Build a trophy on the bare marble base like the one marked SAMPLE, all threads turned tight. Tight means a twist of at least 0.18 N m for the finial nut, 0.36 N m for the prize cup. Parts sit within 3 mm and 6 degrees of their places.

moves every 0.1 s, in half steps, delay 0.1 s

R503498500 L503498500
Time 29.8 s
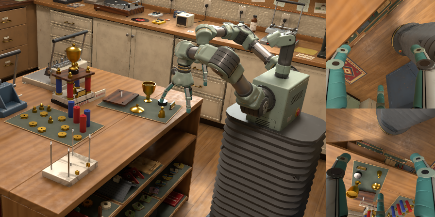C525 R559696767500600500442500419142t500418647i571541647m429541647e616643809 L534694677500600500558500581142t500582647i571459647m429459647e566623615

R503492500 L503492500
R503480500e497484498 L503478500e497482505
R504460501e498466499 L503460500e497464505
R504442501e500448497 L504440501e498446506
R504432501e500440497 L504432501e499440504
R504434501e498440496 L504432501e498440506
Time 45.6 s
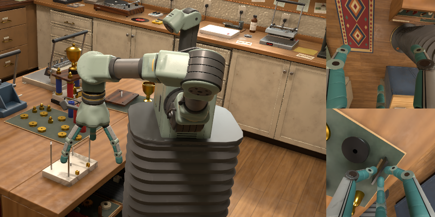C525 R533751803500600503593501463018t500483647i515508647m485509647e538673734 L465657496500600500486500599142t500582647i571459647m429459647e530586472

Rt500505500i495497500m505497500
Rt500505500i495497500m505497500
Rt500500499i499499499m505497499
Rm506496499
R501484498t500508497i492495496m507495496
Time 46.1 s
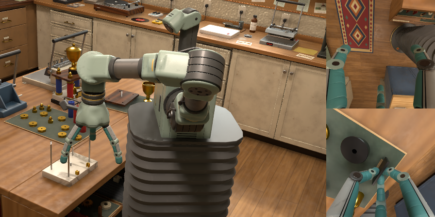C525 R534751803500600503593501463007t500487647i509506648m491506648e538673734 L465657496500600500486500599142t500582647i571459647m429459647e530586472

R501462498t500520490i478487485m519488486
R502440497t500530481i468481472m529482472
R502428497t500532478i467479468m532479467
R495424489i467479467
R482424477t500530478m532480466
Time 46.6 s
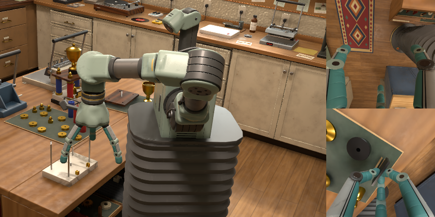C525 R534745803500600503593501463000t500490646i505505645m495504646e543669733 L465657496500600500487500599142t500582647i571459647m429459647e530586472

R459428457t500530479
R431434432e568470480
R408442408500502500500e559484478
R391452391
R382460383500502500500
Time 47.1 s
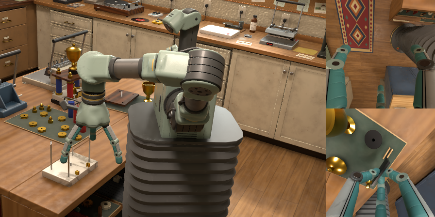C525 R525732795500600503593501463000t500490646i505505645m495504646e555662730 L465657496500600500487500599142t500582647i571459647m429459647e530586473

R378468378498502499500
R379470373e496500502
R383472371498502499500e481504509
R385470368e472508512
R388470367e461506517
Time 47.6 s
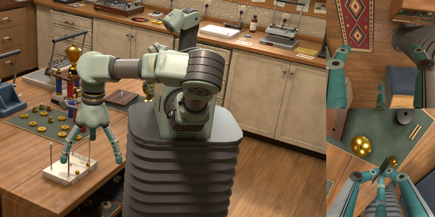C525 R501726772501600503592500461000t500490646i505505645m495504646e557662729 L465657496500600500487500599142t500582647i571459647m429459647e530586472

R392470365497502500500e448504522
R394470362e438504525
R401470359498504499500e427502527
R405470357e414502528
R410468353e404498528
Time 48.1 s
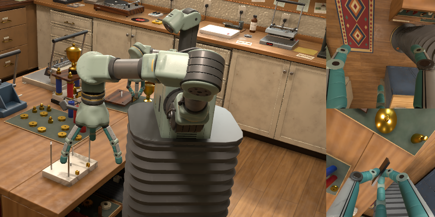C525 R480720746502600503592499460000t500490646i505505645m495504646e548662734 L465657496500600500487500599142t500582647i571459647m429459647e530586473

R414468351e393494527
R420468346497502500500e382486525
R426470345e367480519
R432468342498504499500e358456518
R438468341e344432510
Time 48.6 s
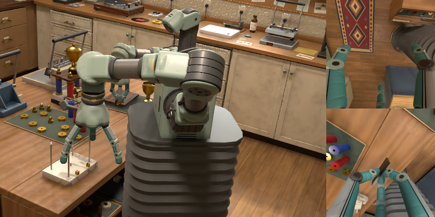C525 R462715718502600502591499459000t500490646i505505645m495504646e527661739 L465657496500600500487500599142t500582647i571459647m429459647e530586473

R445468339e331412496
R450470335
R455472331497504500500
R460472330
R464472328496504499500
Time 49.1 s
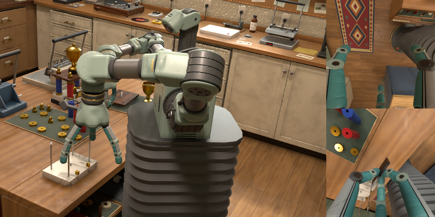C525 R450709687503600503591499458000t500490646i505505645m495504646e495645738 L465657496500600500487500599142t500582647i571459647m429459647e530586473

R468472326
R471472326497502498500
R475472323
R477476325496502499500
R480482327
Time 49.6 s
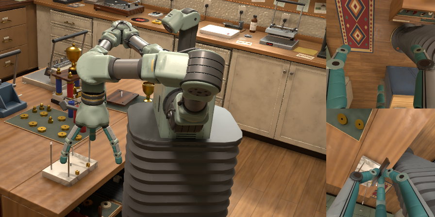C525 R443704654504600503590498456000t500490646i505505645m495504646e459632719 L465657496500600500487500599142t500582647i571459647m429459647e531586473

R484498339496502499500e387494352
R487522362498502499500e406510366
R491558391498502499500e427536388
R494598422e445566412
R496630446
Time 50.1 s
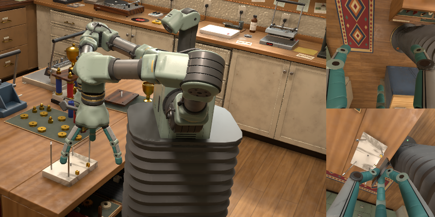C525 R439706625504600502589497455000t500490646i505505645m495504646e437631692 L465657495500600500486500599142t500582647i571459647m429459647e531586472

R498648464
R501644478
R502624487
R503590492
R502552497
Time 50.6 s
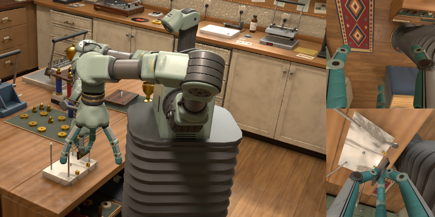C525 R438732617505600502589496455000t500490646i505505645m495504646e431649681 L465657495500600500486500599142t500582647i571459647m429459647e531586472

hold
hold
hold
hold
hold
hold
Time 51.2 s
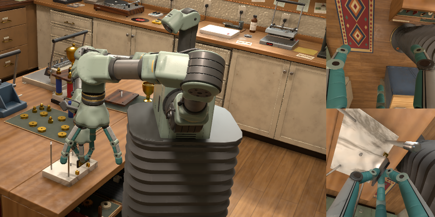C525 R438739616504600501589497455000t500490646i505505645m495504646e431654680 L465657495500600500486500599142t500582647i571459647m429459647e531586472

R502498504
R504498505
hold
hold
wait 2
R502506504493498507500
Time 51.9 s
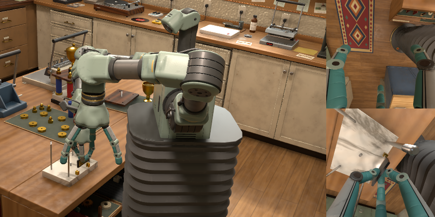C525 R439739616504600501589497455000t500490646i505505645m495504646e431654681 L465657495500600500486500599142t500582647i571459647m429459647e531586472

R501514506488496514500
R501520506488496514500
R501520506490498510500
hold
R503508502
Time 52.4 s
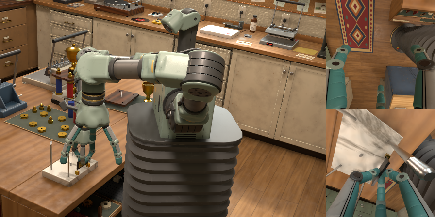C525 R438742617498600496590500456000t500490646i505505645m495504646e432656684 L465657495500600500486500599142t500582647i571459647m429459647e531586472

R504502505
R504502508500500500500
R504502505504500498500
R502502501511500495500
R501506498515500493500e483492461
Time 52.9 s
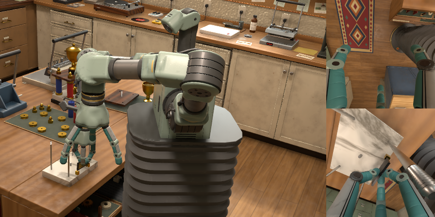C525 R439743617498600496590500457000t500490646i504505645m495504646e433657685 L465657495500600500486500599142t500582647i571459647m429459647e531586472

R500508497515500493500
hold
R500502500505500496500
hold
hold
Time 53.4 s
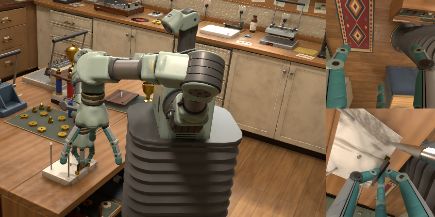C525 R438744617502600503590500457000t500490646i504505645m495504646e431657679 L465657495500600500487500599142t500582647i571459647m429459647e531586472

hold
hold
R500508503
R500516503t500523485i474483477m526484477
R500516503t500508496i490494494m510494494
Rt500499500i501500500m499500500
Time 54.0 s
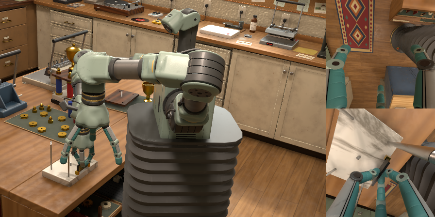C525 R438745617502600503590499457000t500490646i504505645m495505646e431657679 L465657495500600500487500599142t500582647i571459647m429459647e531586473

Rt500498500i502501500m499501500
Rt500497499i502501499m498501499
R502500501t500496499i503501499m497501499
Rt500491500i510504500m490504500
Rt500494501i512504501m488504500
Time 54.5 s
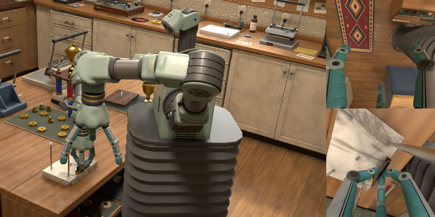C525 R438746617502600503590499457009t500485646i508508645m491507646e431658679 L465657495500600500486500599142t500582647i571459647m429459647e531586472

Ri509502502m492503501
Ri503500501m497501501
hold
Rm501499500
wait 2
R501470506t500499500i501501500m499501500
R502440511
